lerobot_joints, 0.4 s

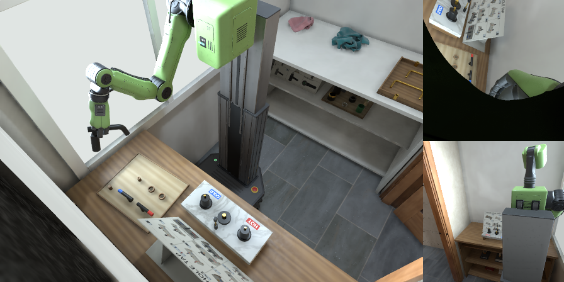R joints 32 -4 107 -113 -65, 556 -160 369, 15 -49 -86, 55 76 -34, 16, tips 16 32 124, 24 62 125, 6 64 125, -10 43 55. Torso joints 932. Camera 756 638 1160, -43 -44 -79, -68 73 -3
{"j1.pos": 31.9, "j2.pos": -3.9, "j3.pos": 107.4, "j4.pos": -112.7, "j5.pos": -64.5, "grip.pos": 17, "thumb_x.pos": 15.5, "thumb_y.pos": 32.0, "thumb_z.pos": 123.7, "index_x.pos": 24.2, "index_y.pos": 62.5, "index_z.pos": 124.9, "middle_x.pos": 6.4, "middle_y.pos": 63.8, "middle_z.pos": 124.8, "ring_x.pos": -10.5, "ring_y.pos": 42.9, "ring_z.pos": 55.3, "t1.pos": 931.7}

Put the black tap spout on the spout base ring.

{"j1.pos": 32.0, "j2.pos": -4.1, "j3.pos": 107.5, "j4.pos": -112.8, "j5.pos": -64.5, "grip.pos": 1, "thumb_x.pos": 17.1, "thumb_y.pos": 54.1, "thumb_z.pos": 115.7, "index_x.pos": 22.2, "index_y.pos": 50.3, "index_z.pos": 120.8, "middle_x.pos": 5.2, "middle_y.pos": 52.0, "middle_z.pos": 120.0, "ring_x.pos": -10.7, "ring_y.pos": 42.1, "ring_z.pos": 56.1, "t1.pos": 931.9}
